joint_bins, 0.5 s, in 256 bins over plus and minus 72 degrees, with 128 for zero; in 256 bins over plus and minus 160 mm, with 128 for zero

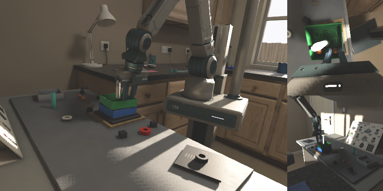R joints 11 19 -7 124 -17 39 -72, 426 -162 97, -8 -21 -97, -93 36 0, 22. Torso joints 475. Camera 965 258 295, -81 -53 -26, -56 83 7

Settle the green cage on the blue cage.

113 132 123 118 110 145 150 55 128
